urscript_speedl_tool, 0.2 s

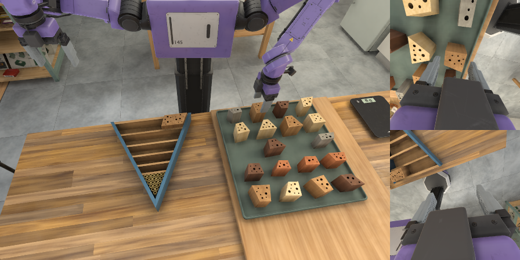R -423 435 552, 0 100 0, -100 0 0, 94. L 261 660 579, 0 100 0, -18 0 98, 66. Base. Camera 787, 0 83 56, 100 0 0

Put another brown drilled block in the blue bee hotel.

speedl(in_tool([0.000, 0.000, 0.000, 0.00, 0.00, 0.00]), a=5) # right
rq_move(0) # right
speedl(in_tool([0.000, 0.002, -0.001, 0.00, 0.00, 0.00]), a=5) # left
rq_move(76) # left
set_base([0.000, 0.000, 0.00])
